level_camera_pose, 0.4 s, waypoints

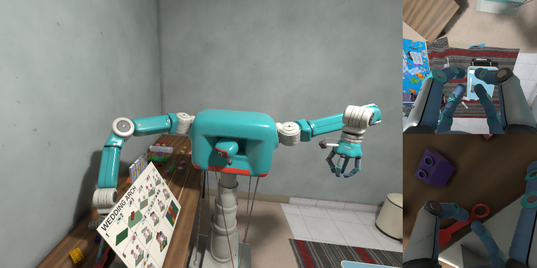R -345 688 581, 2 100 -3, 99 -2 -13, 10, tips 0 -12 111, 91 0 113, 0 12 111, -92 0 112. L 530 350 608, 0 100 0, -64 0 77, 23, tips 0 18 123, 18 0 123, 0 -18 123, -18 0 123. Base. Camera 710, 1 33 94, 100 -3 0
R414672395502600497599498487010t500500500i500500500m500500500r500500500 L632588402500600500436500577023t500500500i500500500m500500500r500500500 B500500500

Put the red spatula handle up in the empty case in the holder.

R413654393503598519599499487000t500507495i493500505m500490493r505500503
